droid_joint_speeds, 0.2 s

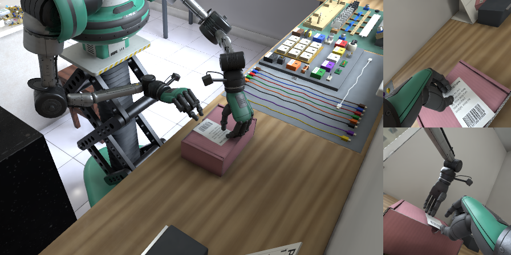R joints -4 17 -58 109 -94 -67 94, 395 -13 869, 84 -9 -53, 52 -10 85, 11, tips 15 28 124, 15 66 126, 6 44 74, -10 40 66, -21 39 60. L joints 53 19 -57 88 41 -80 39, 506 -7 855, -28 -5 -96, -93 28 25, 13, tips 15 -33 124, 21 -61 125, 4 -60 125, -12 -62 122, -28 -63 109. Torso joints 278. Base. Camera 846 -684 1535, -43 61 -67, 81 59 2

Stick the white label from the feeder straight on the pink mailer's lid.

[-0.02, 0.03, -0.02, 0.07, 0.19, 0.23, -0.53, 0.88, 0.000, 0.000, 0.000, 0.000, 0.000, 0.000, 0.000, 0.000, 0.000, 0.000, 0.000, 0.000, 0.000, 0.000, 0.000, 0.00, 0.00, 0.00, 0.00, 0.00, 0.00, 0.00, 0.74, 0.000, 0.000, 0.000, 0.000, 0.000, 0.000, 0.000, 0.000, 0.000, 0.000, 0.000, 0.000, 0.000, 0.000, 0.000, 0.000, 0.000, 0.000, 0.00]
